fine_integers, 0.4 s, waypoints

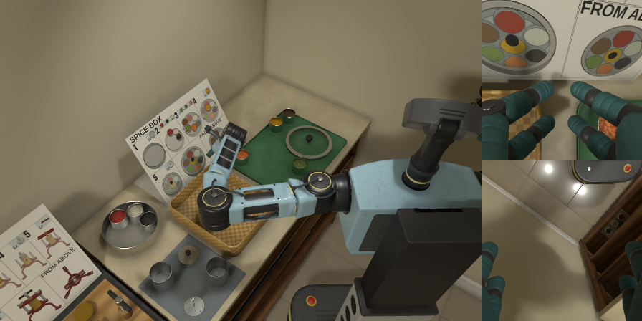R 333 -297 1079, 0 0 -100, 0 100 0, 112, tips 19 -66 131, 19 66 131, -19 66 131, -19 -66 131. L 424 523 942, 45 28 -85, 76 -61 20, 14, tips 19 15 131, 19 -15 131, -19 -14 131, -19 14 131. Base. Camera -553 445 1986, 67 0 -74, -1 -100 0
33333,-29725,107926,-13,-31402,3,11170,1860,-6589,13114,1857,6575,13119,-1857,6574,13120,-1857,-6573,13120,42366,52333,94160,-26501,-13574,-8491,1424,1857,1547,13104,1857,-1497,13080,-1857,-1412,13071,-1857,1396,13106,0,0,0

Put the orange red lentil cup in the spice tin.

33254,-29666,107946,-8,-31405,-18,11170,1860,-6583,13116,1857,6567,13122,-1857,6567,13123,-1857,-6567,13122,47369,46865,90785,-27482,-12215,-8668,1436,1857,1494,13126,1857,-1526,13090,-1857,-1403,13076,-1857,1384,13109,-8,-3,-2
